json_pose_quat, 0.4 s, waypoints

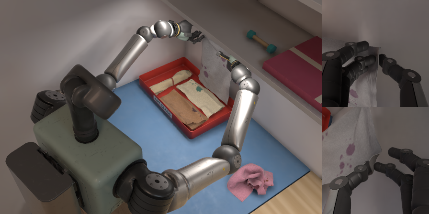R 856 35 350, 72 62 -31, 46 -11 88, 0, tips 0 -12 146, 23 30 147, 0 5 143, -23 30 147. L 900 256 338, 90 -20 -38, 38 -8 92, 0, tips 0 11 145, 23 -19 146, 0 -6 144, -23 -19 147. Base. Camera -284 -606 1349, 50 47 -73, 69 -73 1
{"right": {"position": [0.856, 0.035, 0.350], "rotation": [0.138, 0.475, 0.654, 0.572], "gripper": 0.000, "thumb": [0.000, -0.012, 0.146], "index": [0.023, 0.030, 0.147], "middle": [0.000, 0.005, 0.143], "ring": [-0.023, 0.030, 0.147]}, "left": {"position": [0.900, 0.256, 0.338], "rotation": [0.434, 0.648, 0.521, 0.346], "gripper": 0.000, "thumb": [0.000, 0.011, 0.145], "index": [0.023, -0.019, 0.146], "middle": [0.000, -0.006, 0.144], "ring": [-0.023, -0.019, 0.147]}, "base": [0.000, 0.000, 0.000]}

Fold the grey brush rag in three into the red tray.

{"right": {"position": [0.855, 0.036, 0.334], "rotation": [0.114, 0.493, 0.651, 0.565], "thumb": [0.000, -0.007, 0.144], "middle": [0.000, -0.003, 0.139], "ring": [-0.023, 0.030, 0.148]}, "left": {"position": [0.899, 0.258, 0.324], "rotation": [0.422, 0.656, 0.526, 0.339], "thumb": [0.000, 0.008, 0.144], "index": [0.023, -0.020, 0.146], "middle": [0.000, 0.001, 0.141]}}
